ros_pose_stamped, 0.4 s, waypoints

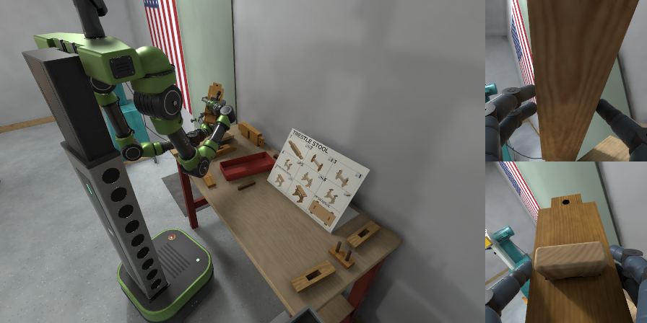R 619 106 293, 65 75 -12, 68 -64 -35, 84, tips 0 -44 145, 12 57 147, -12 57 146. L 645 192 150, 75 61 27, 67 -67 -33, 67, tips 0 43 145, 12 -42 147, -12 -42 147. Base. Camera -333 -956 833, 61 54 -57, 65 -76 -2
right_pose: {position: {x: 0.6194, y: 0.1061, z: 0.2931}, orientation: {x: -0.725, y: -0.182, z: -0.545, w: 0.380}}
right_gripper: {position: 0.0839}
right_thumb: {thumb_x: 0.0000, thumb_y: -0.0441, thumb_z: 0.1448}
right_index: {index_x: 0.0115, index_y: 0.0566, index_z: 0.1469}
right_middle: {middle_x: -0.0115, middle_y: 0.0573, middle_z: 0.1461}
left_pose: {position: {x: 0.6454, y: 0.1922, z: 0.1500}, orientation: {x: -0.594, y: -0.101, z: -0.695, w: 0.392}}
left_gripper: {position: 0.0674}
left_thumb: {thumb_x: 0.0000, thumb_y: 0.0426, thumb_z: 0.1455}
left_index: {index_x: 0.0115, index_y: -0.0419, index_z: 0.1468}
left_middle: {middle_x: -0.0115, middle_y: -0.0418, middle_z: 0.1467}
base: {forward: 0.0000, left: 0.0000, turn_left: 0.000}

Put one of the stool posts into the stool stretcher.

right_pose: {position: {x: 0.6198, y: 0.1066, z: 0.2936}, orientation: {x: -0.726, y: -0.185, z: -0.549, w: 0.370}}
right_gripper: {position: 0.0701}
right_thumb: {thumb_x: 0.0000, thumb_y: -0.0178, thumb_z: 0.1408}
right_index: {index_x: 0.0115, index_y: 0.0328, index_z: 0.1475}
right_middle: {middle_x: -0.0115, middle_y: 0.0302, middle_z: 0.1458}
left_pose: {position: {x: 0.6460, y: 0.1930, z: 0.1502}, orientation: {x: -0.597, y: -0.102, z: -0.693, w: 0.391}}
left_gripper: {position: 0.0583}
left_thumb: {thumb_x: 0.0000, thumb_y: 0.0386, thumb_z: 0.1455}
left_index: {index_x: 0.0115, index_y: -0.0376, index_z: 0.1468}
left_middle: {middle_x: -0.0115, middle_y: -0.0375, middle_z: 0.1467}
base: {forward: 0.0001, left: -0.0002, turn_left: 0.001}
